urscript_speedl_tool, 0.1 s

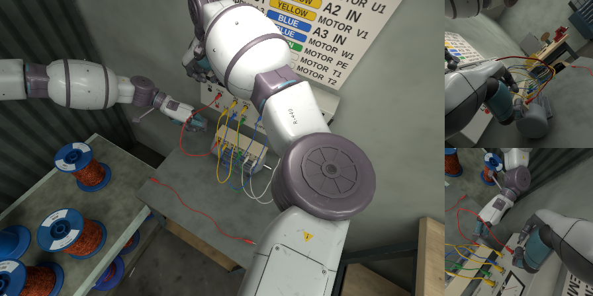R -1 498 573, 48 88 2, -78 42 47, 7, tips 24 38 133, 27 78 135, 8 54 93. L -33 674 494, 60 80 -4, -72 57 39, 7, tips 24 -39 133, 26 -78 135, 9 -54 93. Base. Camera 879, 7 85 53, 100 -8 0

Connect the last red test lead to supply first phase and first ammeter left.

speedl(in_tool([0.135, -0.107, 0.051, -0.03, 0.07, 0.29]), a=5) # right
rq_move(240) # right
set_thumb([0.000, 0.000, 0.000]) # right
set_index([0.000, 0.000, 0.000]) # right
set_middle([0.000, 0.000, 0.000]) # right
speedl(in_tool([0.076, 0.114, -0.042, -0.25, -0.12, -0.45]), a=5) # left
rq_move(239) # left
set_thumb([0.000, 0.000, 0.000]) # left
set_index([0.000, 0.000, 0.000]) # left
set_middle([0.000, 0.000, 0.000]) # left
set_base([0.000, 0.000, 0.00])
